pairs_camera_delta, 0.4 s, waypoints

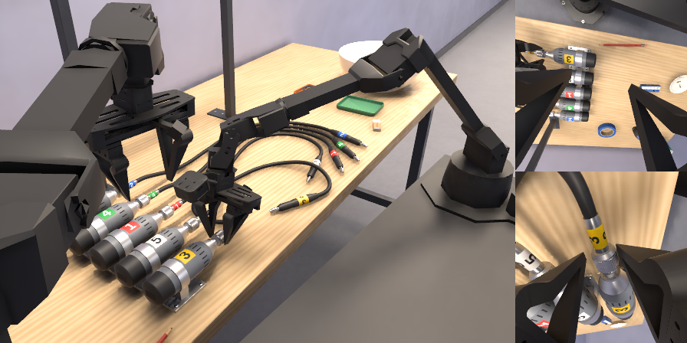R -75 122 879, -13 94 31, 80 29 -53, 36. L -145 13 607, -3 86 51, -66 36 -66, 66. Camera 613, 0 -85 -53

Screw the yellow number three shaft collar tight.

R: position x=+4 y=+2 z=-3 rotation rx=+17.4 ry=-11.7 rz=+21.4 grip=-1 | L: position x=+0 y=+0 z=+0
